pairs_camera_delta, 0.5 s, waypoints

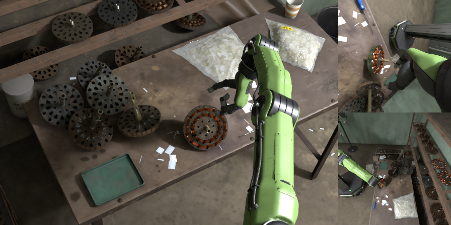R 140 -34 1559, -83 24 51, 32 95 7, 35, tips 15 12 124, 15 81 125, 6 43 74, -10 40 66. Camera 1447, 3 -58 -82

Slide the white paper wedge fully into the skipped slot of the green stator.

position x=-1 y=+27 z=+38 grip=+1 thumb thumb_x=+0 thumb_y=+0 thumb_z=+0 index index_x=+0 index_y=+0 index_z=+0 middle middle_x=+0 middle_y=+0 middle_z=+0 ring ring_x=+0 ring_y=+0 ring_z=+0
